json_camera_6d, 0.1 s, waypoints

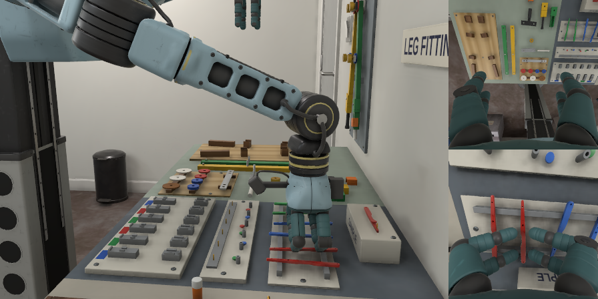R 130 164 681, 2 97 23, 6 -23 97, 14, tips 19 -15 109, 19 15 109, -19 15 109, -19 -15 109. L 59 -309 1041, 1 97 23, -13 23 -97, 112, tips 19 66 131, 19 -66 131, -19 -66 131, -19 66 131. Base. Camera 316, -1 -97 -23
{"right": {"position": [0.130, 0.164, 0.681], "rotation": [-0.998, 0.002, 0.059, 0.057, -0.226, 0.972], "gripper": 0.014, "thumb": [0.019, -0.015, 0.109], "index": [0.019, 0.015, 0.109], "middle": [-0.019, 0.015, 0.109], "ring": [-0.019, -0.015, 0.109]}, "left": {"position": [0.059, -0.309, 1.041], "rotation": [0.992, 0.020, -0.127, -0.129, 0.226, -0.966], "gripper": 0.112, "thumb": [0.019, 0.066, 0.131], "index": [0.019, -0.066, 0.131], "middle": [-0.019, -0.066, 0.131], "ring": [-0.019, 0.066, 0.131]}, "base": [0.000, 0.000, 0.000]}

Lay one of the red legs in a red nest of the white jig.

{"right": {"position": [0.130, 0.167, 0.682], "rotation": [-0.997, -0.004, 0.072, 0.071, -0.221, 0.973], "gripper": 0.012, "thumb": [0.019, -0.013, 0.109], "index": [0.019, 0.013, 0.109], "middle": [-0.019, 0.012, 0.109], "ring": [-0.019, -0.012, 0.109]}, "left": {"position": [0.058, -0.309, 1.041], "rotation": [0.992, 0.019, -0.128, -0.128, 0.226, -0.966], "gripper": 0.112, "thumb": [0.019, 0.066, 0.131], "index": [0.019, -0.066, 0.131], "middle": [-0.019, -0.066, 0.131], "ring": [-0.019, 0.066, 0.131]}, "base": [0.000, 0.000, 0.000]}
